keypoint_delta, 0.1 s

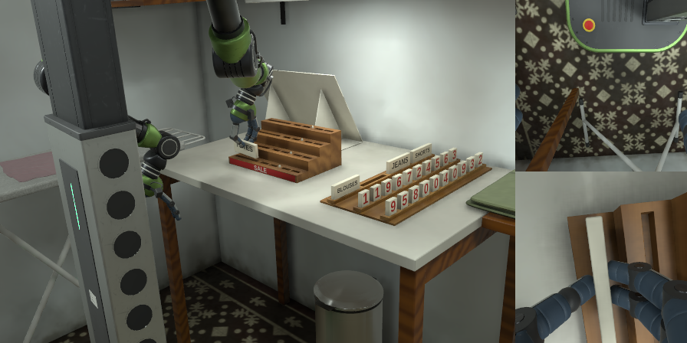R -71 458 1622, -3 96 29, 76 -17 63, 5, tips 0 -11 144, 12 11 146, -12 12 146. L -352 626 1411, 2 100 1, -85 3 -52, 126, tips 0 75 145, 12 -74 147, -12 -74 147. Base. Camera 1398, -2 33 94, 100 7 0

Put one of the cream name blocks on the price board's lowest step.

R501502501503499503495501497t500526485i500476488m500475487 L500500500 B500500500
